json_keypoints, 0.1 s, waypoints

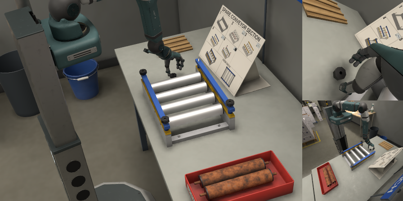R 548 176 53, 0 0 -100, 95 31 0, 57, tips 15 10 124, 24 83 126, 6 83 125. Base. Camera -207 -1425 1220, 28 75 -60, 89 -44 -12
{"arm": {"points": [548.4, 175.4, 172.9, 511.7, 163.8, 52.8, 585.2, 187.5, 52.9], "thumb": [14.8, 10.4, 124.2], "index": [24.0, 82.5, 125.5], "middle": [6.4, 82.7, 125.3]}, "base": [0.0, 0.0, 0.000]}

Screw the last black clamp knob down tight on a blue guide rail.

{"arm": {"points": [547.3, 178.4, 169.7, 510.9, 166.8, 49.7, 583.9, 190.3, 49.8], "thumb": [14.9, 10.4, 124.2], "index": [23.9, 82.7, 125.5], "middle": [6.4, 82.5, 125.3]}, "base": [-0.1, 0.0, 0.001]}
